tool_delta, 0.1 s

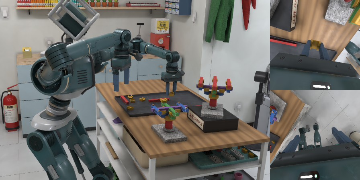R -50 408 1411, 0 100 0, -33 0 -95, 110. L 216 581 1861, 0 100 0, -94 0 -35, 30. Base. Camera 1551, 1 29 96, 100 -2 0

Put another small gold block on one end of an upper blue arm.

R500500500 L549506485500500502495
